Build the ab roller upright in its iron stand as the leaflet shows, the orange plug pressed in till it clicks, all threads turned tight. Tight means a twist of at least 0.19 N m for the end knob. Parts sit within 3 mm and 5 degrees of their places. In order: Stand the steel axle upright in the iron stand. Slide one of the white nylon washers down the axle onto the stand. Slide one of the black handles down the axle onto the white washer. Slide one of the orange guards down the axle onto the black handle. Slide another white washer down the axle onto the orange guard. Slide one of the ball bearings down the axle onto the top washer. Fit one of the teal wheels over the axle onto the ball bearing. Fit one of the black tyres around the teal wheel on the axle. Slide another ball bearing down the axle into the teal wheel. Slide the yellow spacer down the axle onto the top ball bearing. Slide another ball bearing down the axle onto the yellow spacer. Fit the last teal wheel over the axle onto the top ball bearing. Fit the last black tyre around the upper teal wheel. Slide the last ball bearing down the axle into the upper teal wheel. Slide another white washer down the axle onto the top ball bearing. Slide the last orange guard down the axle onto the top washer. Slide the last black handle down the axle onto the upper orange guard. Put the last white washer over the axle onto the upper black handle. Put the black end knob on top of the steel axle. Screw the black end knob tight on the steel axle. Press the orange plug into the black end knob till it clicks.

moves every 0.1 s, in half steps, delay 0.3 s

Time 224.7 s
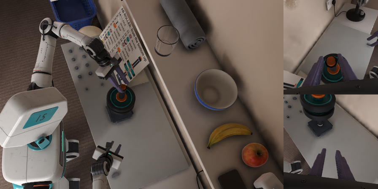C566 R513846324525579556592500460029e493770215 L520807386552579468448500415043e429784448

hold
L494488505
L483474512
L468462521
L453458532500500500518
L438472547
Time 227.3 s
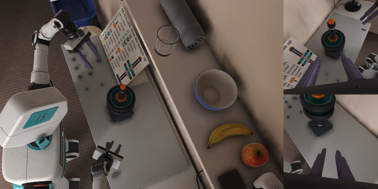C566 R513846324525579556592500460029e493770215 L483801414552579468448500415061e412813450

hold
hold
hold
hold
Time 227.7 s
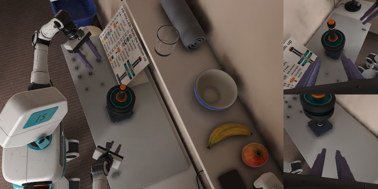C566 R513846324525579556592500460029e493770215 L483801414552579468448500415061e412813450

done
